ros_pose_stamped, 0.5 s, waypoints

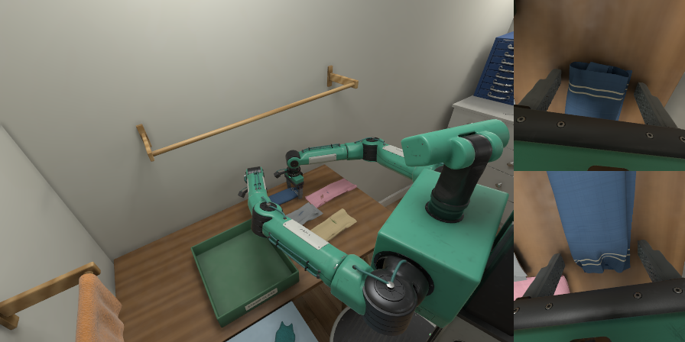R 691 -189 801, 1 1 -100, 95 -31 0, 95. L 764 3 798, 1 0 -100, 95 -31 1, 95. Base. Camera 29 605 1730, 61 -52 -60, -71 -69 -13
right_pose: {position: {x: 0.6913, y: -0.1889, z: 0.8010}, orientation: {x: -0.808, y: -0.589, z: -0.006, w: 0.003}}
right_gripper: {position: 0.0950}
left_pose: {position: {x: 0.7645, y: 0.0031, z: 0.7981}, orientation: {x: 0.810, y: 0.587, z: 0.002, w: 0.003}}
left_gripper: {position: 0.0950}
base: {forward: 0.0000, left: 0.0000, turn_left: 0.000}

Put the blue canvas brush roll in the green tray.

right_pose: {position: {x: 0.6913, y: -0.1892, z: 0.7993}, orientation: {x: -0.808, y: -0.589, z: -0.006, w: 0.003}}
left_pose: {position: {x: 0.7645, y: 0.0033, z: 0.7952}, orientation: {x: 0.810, y: 0.587, z: 0.002, w: 0.003}}
base: {forward: 0.0001, left: 0.0000, turn_left: 0.000}
